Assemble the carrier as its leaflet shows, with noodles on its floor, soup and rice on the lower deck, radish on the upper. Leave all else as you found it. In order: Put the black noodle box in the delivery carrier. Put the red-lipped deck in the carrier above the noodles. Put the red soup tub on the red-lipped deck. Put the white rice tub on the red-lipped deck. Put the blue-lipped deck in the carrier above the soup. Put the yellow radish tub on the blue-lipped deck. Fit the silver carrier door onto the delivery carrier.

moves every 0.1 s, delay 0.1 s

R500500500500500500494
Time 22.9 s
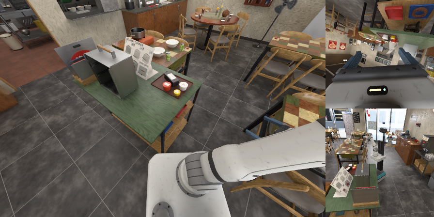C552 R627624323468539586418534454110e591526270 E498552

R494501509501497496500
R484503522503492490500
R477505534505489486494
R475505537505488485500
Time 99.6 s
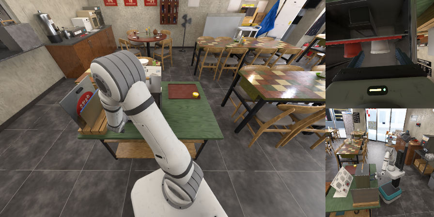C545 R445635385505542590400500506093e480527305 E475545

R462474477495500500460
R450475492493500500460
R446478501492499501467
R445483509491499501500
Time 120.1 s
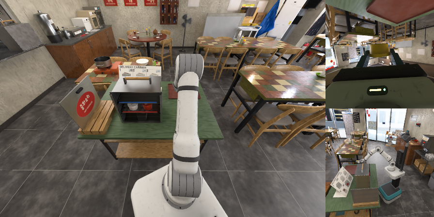C545 R569624451568537563432500573059e525538344 E475545

R468465466500499500500
R467466466
R466467466
R466469466500499500500
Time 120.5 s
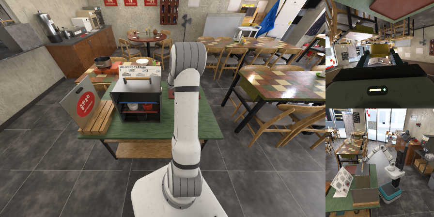C545 R556610438567537564431500573059e519527328 E475545

R465470466
R463472466500499500500
R461474466500498500500
R460477465500497500500
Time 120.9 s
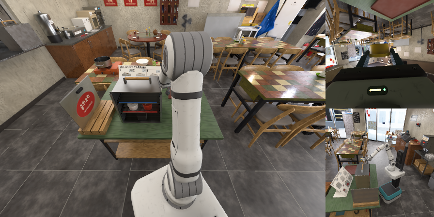C545 R541599424566537565430500571059e516519311 E475545

R459479465500497500500
R457481465500497500500
R456483466500497500500
R456485465500496500500
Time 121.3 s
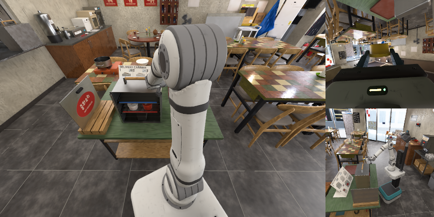C545 R525590410563537568427500568059e515516297 E475545

R456486465500496500500
R455488466500496500500
R454491467500495500500
R452497468499492500500
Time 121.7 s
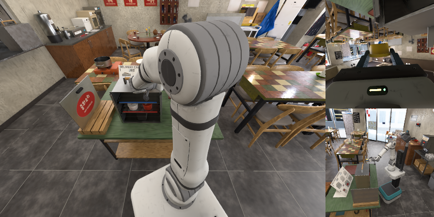C545 R507585396559537572423500564059e516514288 E475545

R451502469499489500500
R450511473500486500500
R450519477500484500500
R452528482500482500500
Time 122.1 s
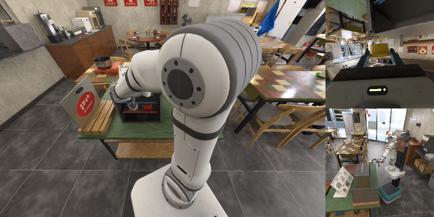C545 R487587384547537580414500551059e515514285 E475545

R456533487499481501500
R461537492499480501500
R465538495499479500500
R470538497500480500500
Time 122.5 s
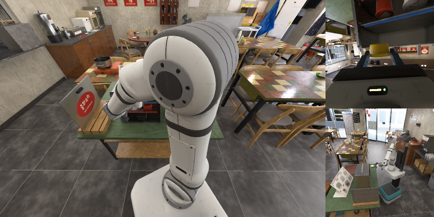C545 R470600380525537589404500527059e509515288 E475545

R475535498500483500500
R484524500500489501500
R492512500
R498503500499498500500
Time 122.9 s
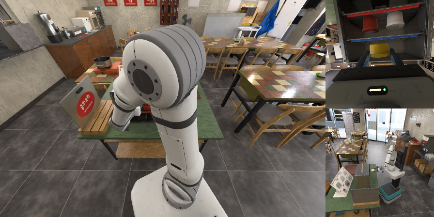C545 R462612379507537593400500508059e503516292 E475545

hold
hold
hold
R500500513
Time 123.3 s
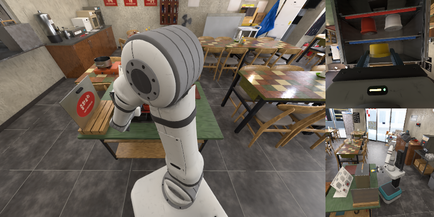C545 R461612379506538592400500506059e503516292 E475545

R500501526
R500502535
R500502534
R500501533501500501500
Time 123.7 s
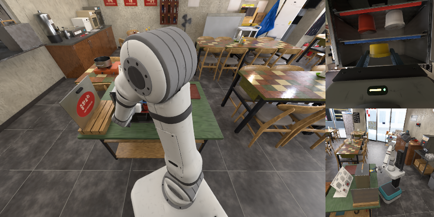C545 R462613389506538592400500507059e501518298 E475545

R499502533
R499502532
R500503528
R500505518
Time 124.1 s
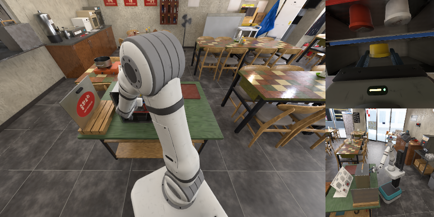C545 R461614402506537593400499507059e498521305 E475545

R500507507
R500509500
R500509499
R500506500
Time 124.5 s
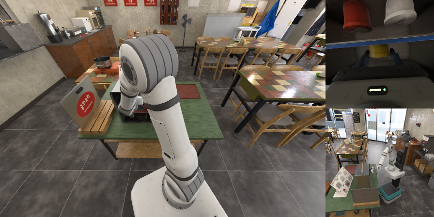C545 R461617406506537593400499506059e495522309 E475545

hold
hold
R500500500500500500500
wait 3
R500500500500500500516
R500501500
R500502500
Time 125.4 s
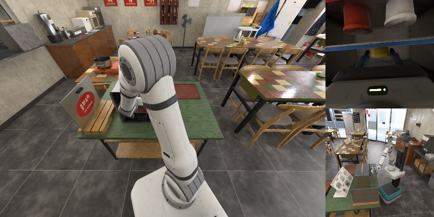C545 R461618406506537593400500506059e495522309 E475545

hold
hold
hold
hold
hold
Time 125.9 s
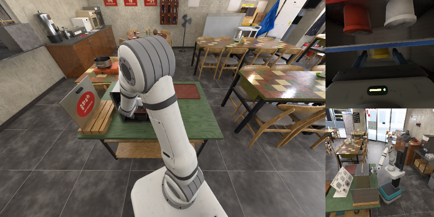C545 R461618406506537593400500506075e495522309 E475545

R500499500
hold
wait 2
R500498485
R499496469
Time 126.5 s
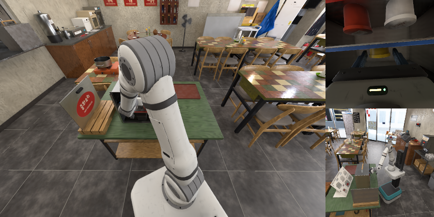C545 R461618404506537593400500507075e495522308 E475545

R498493454
R497491449
R495488447499501501500
R491485447498502503509
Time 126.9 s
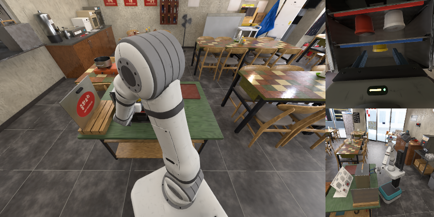C545 R460615385506537593400499507075e500518296 E475545

R483482457495504508500
R474482470492506512500
R468483484490507515500
R467486492490506516500
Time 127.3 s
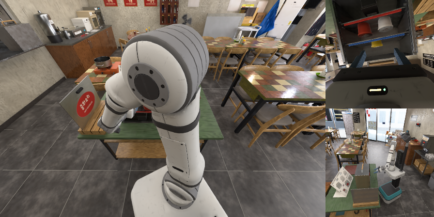C545 R451608371506546589402486514084e505515288 E475545

R468488500490506517500
R469489505491505518500
R469490509491504518500
R470491511491504518500
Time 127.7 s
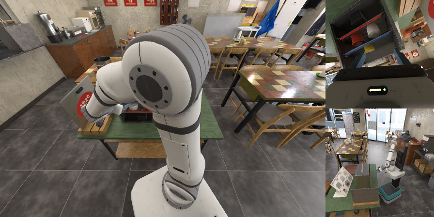C545 R438603372500558582409465524084e505515288 E475545

R470491513491504518500
R470491515491503518500
R470491516491503518500
R471492516490504517500
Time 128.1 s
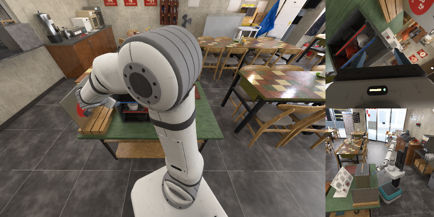C545 R426600378488566574422448534084e502516291 E475545

R471493516490504517500
R471494516490504517500
R472495516490505517500
R472495515490505516500
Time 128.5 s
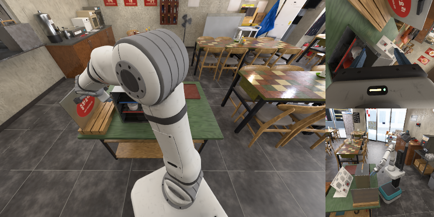C545 R414597385476572565439437547084e497518296 E475545

R473496514490505516500
R474497514489505516500
R474498513489505516500
R474499513488505516500
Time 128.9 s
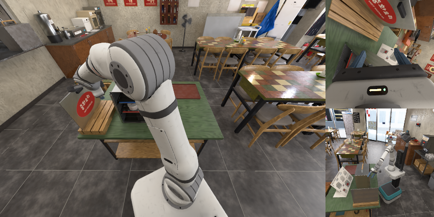C545 R404596391465574557457433561084e493521302 E475545

R474500512488505515500
R476499512488505515500
R476500511487505514500
R477500510486505514500
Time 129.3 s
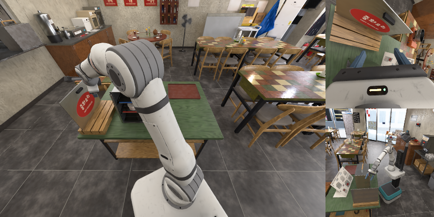C545 R394596396453575547475438574084e488525309 E475545

R477501509485505513500
R478501509485504512500
R478501509484504511500
R480501509483504511500
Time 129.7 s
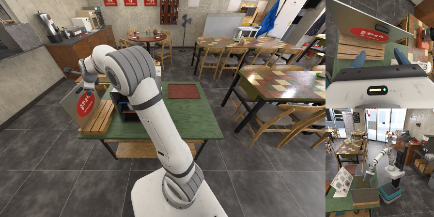C545 R385596399443575534490452587084e483530316 E475545

R480502508482504509500
R482501508482503508500
R483501507481502507500
R484501507481502506500
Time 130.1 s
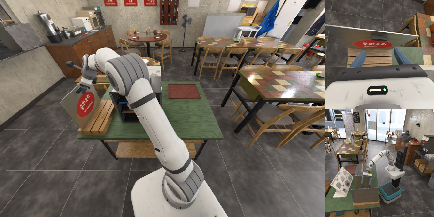C545 R377597403435574518498475597084e478537325 E475545

R485502506481502504500
R487502505483501502500
R492501503488501501500
R497500501494501501500
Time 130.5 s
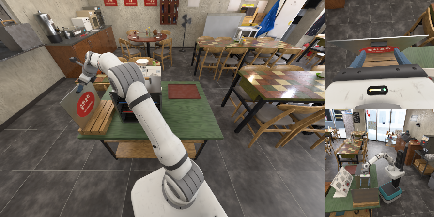C545 R372598405433574502501498600084e473547334 E475545

R500499500
hold
hold
hold
